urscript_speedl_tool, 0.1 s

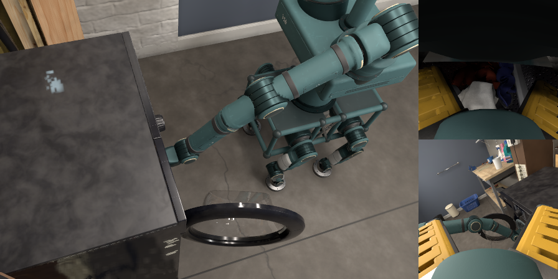R 5 574 942, 3 7 -100, -97 25 -1, 87. L -158 1174 511, -92 29 -28, -30 -1 96, 87. Camera 1714, 7 87 48, 100 -8 0

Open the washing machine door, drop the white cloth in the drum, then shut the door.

speedl(in_tool([0.000, 0.000, 0.001, 0.00, 0.00, 0.00]), a=5) # right
rq_move(1) # right
speedl(in_tool([-0.020, 0.003, -0.162, 0.03, -0.07, -0.06]), a=5) # left
rq_move(118) # left
